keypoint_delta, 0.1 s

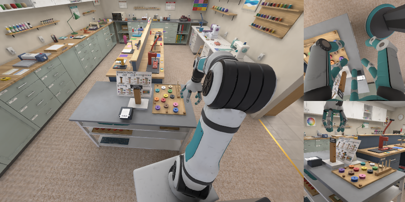R 269 527 551, 0 100 0, -96 0 -28, 73, tips 0 -53 147, 54 -17 148, 17 24 150, -30 41 150, -27 -9 149. Base. Camera 914, 0 71 70, 100 0 0

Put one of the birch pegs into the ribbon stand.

R501500499491500498508500503t500500500i497501498m494492497r502497498l509503497
